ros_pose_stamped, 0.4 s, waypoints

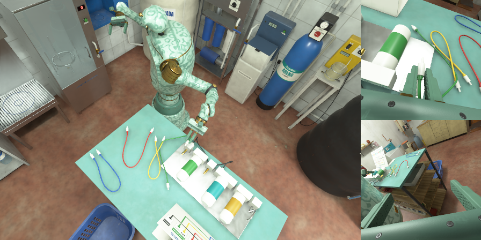R 331 -286 242, 33 89 -31, 86 -41 -29, 110. L 69 625 139, 60 45 -66, 61 -79 2, 14. Base. Camera 354 1061 1186, -23 -47 -85, -95 29 9
right_pose: {position: {x: 0.3310, y: -0.2864, z: 0.2419}, orientation: {x: -0.726, y: -0.355, z: -0.424, w: 0.409}}
right_gripper: {position: 0.1100}
left_pose: {position: {x: 0.0695, y: 0.6249, z: 0.1391}, orientation: {x: -0.861, y: -0.300, z: -0.392, w: 0.125}}
left_gripper: {position: 0.0138}
base: {forward: 0.0000, left: 0.0000, turn_left: 0.000}

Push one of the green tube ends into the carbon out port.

right_pose: {position: {x: 0.3310, y: -0.2862, z: 0.2419}, orientation: {x: -0.726, y: -0.355, z: -0.424, w: 0.409}}
left_pose: {position: {x: -0.0178, y: 0.6362, z: 0.0931}, orientation: {x: -0.876, y: -0.262, z: -0.388, w: 0.114}}
left_gripper: {position: 0.0000}
base: {forward: 0.0000, left: -0.0001, turn_left: 0.000}
